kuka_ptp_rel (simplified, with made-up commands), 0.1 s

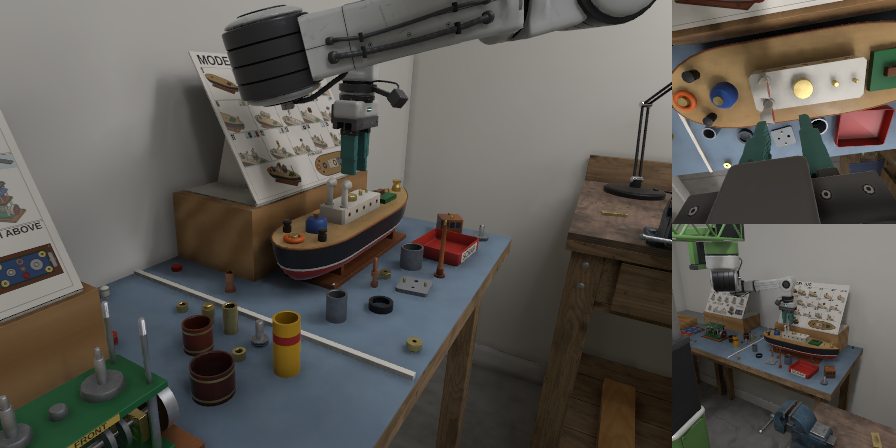R joints -29 74 88 117 -76 -98 -76, 653 -188 208, 0 -1 -100, -19 -98 0, 34. Torso joints 552. Base. Camera 428 626 376, 29 -90 -32, -95 -31 3

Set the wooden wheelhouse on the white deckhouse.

PTP_REL {A1 3.71, A2 0.91, A3 0.95, A4 -0.75, A5 -0.46, A6 1.17, A7 -5.24}
GRIP(69.2)
